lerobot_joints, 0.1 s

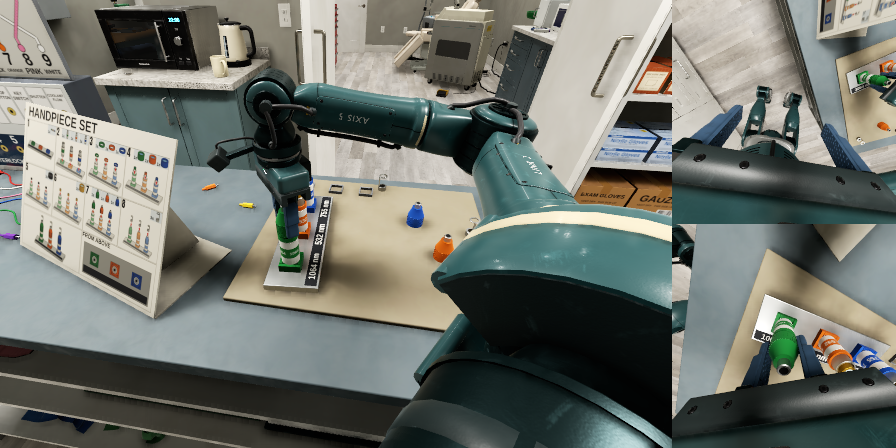R joints 86 64 -77 106 -89 100 149, 438 -314 125, 0 0 -100, 96 -29 0, 35. L joints 150 10 -109 80 -32 98 -117, 352 7 401, 0 0 -100, 0 -100 0, 110. Torso joints 374. Base. Head -47 38. Camera 88 -63 454, 54 -58 -62, -73 -68 0
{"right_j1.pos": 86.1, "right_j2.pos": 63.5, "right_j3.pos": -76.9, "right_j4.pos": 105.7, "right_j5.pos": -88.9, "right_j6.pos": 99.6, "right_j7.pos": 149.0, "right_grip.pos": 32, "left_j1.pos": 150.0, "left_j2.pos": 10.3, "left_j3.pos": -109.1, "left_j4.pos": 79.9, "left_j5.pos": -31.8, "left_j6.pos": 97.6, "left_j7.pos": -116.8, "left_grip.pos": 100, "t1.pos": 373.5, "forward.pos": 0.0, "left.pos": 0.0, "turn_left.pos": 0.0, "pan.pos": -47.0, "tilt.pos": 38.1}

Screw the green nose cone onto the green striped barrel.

{"right_j1.pos": 86.0, "right_j2.pos": 63.5, "right_j3.pos": -76.9, "right_j4.pos": 105.7, "right_j5.pos": -89.0, "right_j6.pos": 99.5, "right_j7.pos": 148.8, "right_grip.pos": 46, "left_j1.pos": 150.1, "left_j2.pos": 10.3, "left_j3.pos": -109.1, "left_j4.pos": 79.9, "left_j5.pos": -31.8, "left_j6.pos": 97.6, "left_j7.pos": -116.8, "left_grip.pos": 100, "t1.pos": 373.4, "forward.pos": 0.1, "left.pos": 0.0, "turn_left.pos": 0.0, "pan.pos": -46.9, "tilt.pos": 38.0}
